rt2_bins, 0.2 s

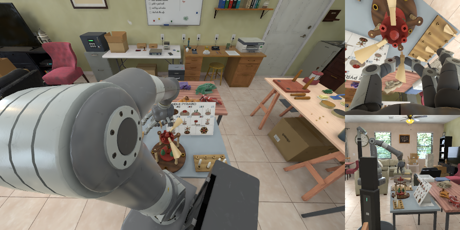R 275 -298 325, 24 -7 -97, 61 78 9, 5, tips 0 -16 175, 30 95 176, 0 12 177, -30 96 176. Base. Head -61 44. Camera -20 85 863, 35 -62 -70, -87 -49 0

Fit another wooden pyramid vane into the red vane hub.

0 119 120 118 128 129 136 255 128 128 128 128 128 128 128 128 128 128 128 128 128 128 128 128 128
